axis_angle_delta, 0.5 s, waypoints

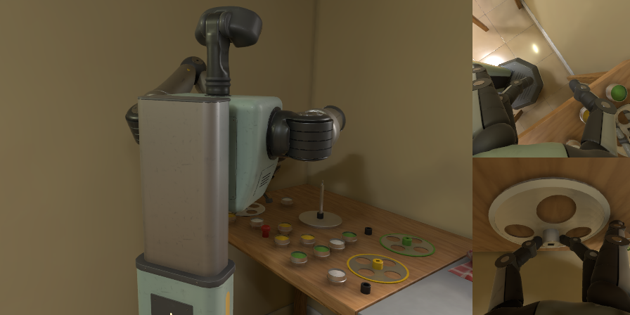R 612 160 24, 18 53 -83, -95 33 0, 25, tips 0 -23 144, 23 92 138, 0 20 146, -23 92 138. L 300 196 126, -19 46 -87, 93 36 -1, 59, tips 0 40 145, 23 -101 131, 0 -38 147, -23 -102 129. Base. Camera -836 -468 582, 88 41 -22, 42 -91 1

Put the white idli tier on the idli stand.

right position: 0.0 0.0 1.2; rotation: 0.76 0.65 0.00 0.5; gripper: 1.0; thumb: 0.0 0.6 -0.1; index: 0.0 0.5 -0.3; middle: 0.0 -0.9 -0.3; ring: 0.0 0.5 -0.3
left gripper: 6.0; thumb: 0.0 0.0 0.1; index: 0.0 -0.3 -0.3; middle: 0.0 0.0 0.0; ring: 0.0 0.0 0.0
base: 0.0 0.0 0.0
